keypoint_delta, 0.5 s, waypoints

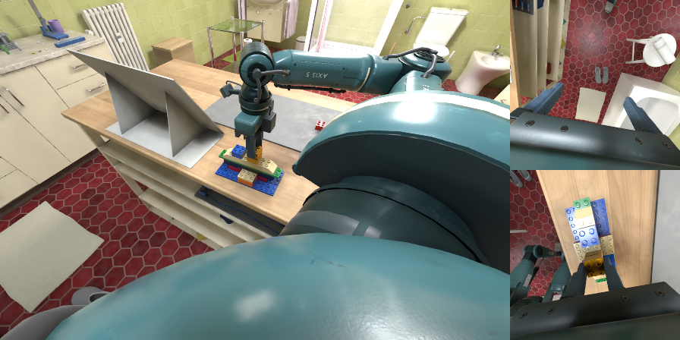R -1 352 376, -1 100 0, 43 1 90, 31. L -592 145 134, 0 100 0, -46 0 -89, 110. Base. Head -48 49. Camera 463, 0 76 65, 100 0 0

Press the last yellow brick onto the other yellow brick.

R500513501517499525491499471 L500500501 B500500500
